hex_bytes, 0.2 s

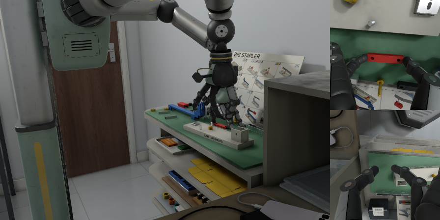R 152 261 930, 0 100 0, -55 0 83, 24, tips 0 -22 145, 23 102 129, 0 20 147, -23 101 130. L 199 397 1267, 1 100 0, -54 1 84, 69, tips 0 45 144, 23 -90 139, 0 -42 146, -23 -89 140. Base. Camera 1203, -2 25 97, 100 6 0

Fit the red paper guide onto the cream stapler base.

800800800800800800CE18008008008008008008008008008008008007FC7FE7DD80080080090B8008008008007F57F480080080080080C803800800800
